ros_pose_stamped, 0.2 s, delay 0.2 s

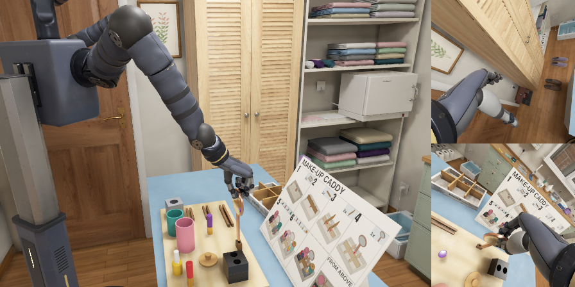R 120 -665 203, 0 0 -100, 67 -74 0, 3, tips 15 37 125, 24 55 126, 6 56 125, -10 41 57, -21 41 52. L 590 41 577, 0 0 -100, -100 0 0, 96, tips 15 12 123, 21 -106 124, 4 -106 125, -13 -107 122, -28 -104 102. Base. Camera -603 -1008 632, 82 47 -32, 49 -87 -3
right_pose: {position: {x: 0.1202, y: -0.6654, z: 0.2034}, orientation: {x: -0.933, y: -0.360, z: -0.001, w: 0.001}}
right_gripper: {position: 0.0030}
right_thumb: {thumb_x: 0.0147, thumb_y: 0.0374, thumb_z: 0.1247}
right_index: {index_x: 0.0242, index_y: 0.0546, index_z: 0.1262}
right_middle: {middle_x: 0.0059, middle_y: 0.0561, middle_z: 0.1250}
right_ring: {ring_x: -0.0097, ring_y: 0.0407, ring_z: 0.0572}
right_little: {little_x: -0.0215, little_y: 0.0409, little_z: 0.0522}
left_pose: {position: {x: 0.5903, y: 0.0411, z: 0.5768}, orientation: {x: 0.707, y: -0.707, z: 0.000, w: 0.000}}
left_gripper: {position: 0.0960}
left_thumb: {thumb_x: 0.0151, thumb_y: 0.0120, thumb_z: 0.1231}
left_index: {index_x: 0.0211, index_y: -0.1057, index_z: 0.1242}
left_middle: {middle_x: 0.0040, middle_y: -0.1062, middle_z: 0.1253}
left_ring: {ring_x: -0.0125, ring_y: -0.1069, ring_z: 0.1216}
left_little: {little_x: -0.0281, little_y: -0.1044, little_z: 0.1022}
base: {forward: 0.0000, left: 0.0000, turn_left: 0.000}

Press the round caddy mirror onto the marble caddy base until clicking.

right_pose: {position: {x: 0.1351, y: -0.6657, z: 0.2219}, orientation: {x: -0.931, y: -0.364, z: 0.003, w: -0.007}}
right_gripper: {position: 0.0000}
right_thumb: {thumb_x: 0.0170, thumb_y: 0.0544, thumb_z: 0.1186}
right_index: {index_x: 0.0216, index_y: 0.0442, index_z: 0.1223}
right_middle: {middle_x: 0.0055, middle_y: 0.0491, middle_z: 0.1213}
right_ring: {ring_x: -0.0101, ring_y: 0.0431, ring_z: 0.0558}
right_little: {little_x: -0.0214, little_y: 0.0417, little_z: 0.0507}
left_pose: {position: {x: 0.5903, y: 0.0411, z: 0.5767}, orientation: {x: 0.707, y: -0.707, z: 0.000, w: 0.000}}
